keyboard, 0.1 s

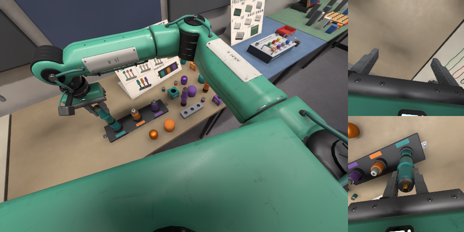R -289 392 250, 1 100 1, -93 1 -36, 29. L -554 270 172, 0 100 -1, -58 -1 -82, 110. Base. Camera 568, 0 86 51, 100 0 0

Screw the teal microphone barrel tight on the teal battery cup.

R> e12 x10
